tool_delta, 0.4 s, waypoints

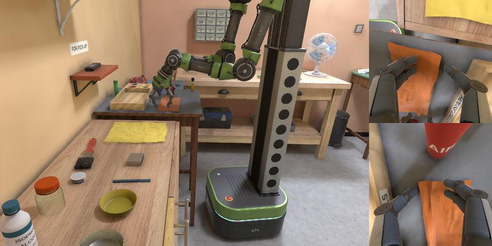R -108 405 1458, 2 96 27, 100 -2 -1, 52, tips 0 -35 146, 12 34 147, -12 34 147. L -112 407 1250, 3 100 0, -100 3 -6, 52, tips 0 35 145, 12 -34 147, -12 -34 147. Base. Camera 1280, 1 38 93, 100 -2 0

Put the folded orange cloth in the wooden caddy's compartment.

R500500501498500499498t500504500i500496500m500495500 L500501501501500500498t500496500i500504500m500504500 B500500500
